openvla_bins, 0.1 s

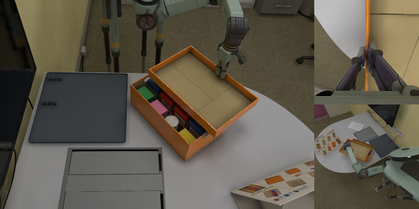R 285 -142 1270, -6 61 79, -77 48 -43, 5. Base. Camera 1098, 6 -61 -79

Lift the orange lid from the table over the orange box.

111 132 124 128 129 129 0 128 128 128
